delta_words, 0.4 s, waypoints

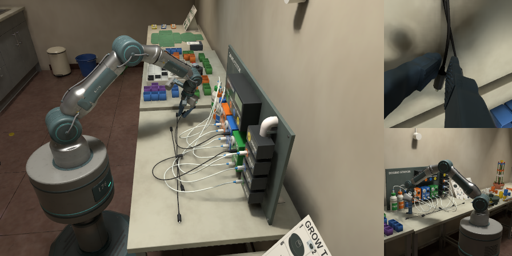R -56 808 1336, -27 95 14, -85 -30 44, 12. Base. Camera 849, 0 56 83, 100 -1 0

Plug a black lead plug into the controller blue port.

R left 6 up 117 near 100 tipnear 2 cw 18 tipright 3 close 11 B500500500
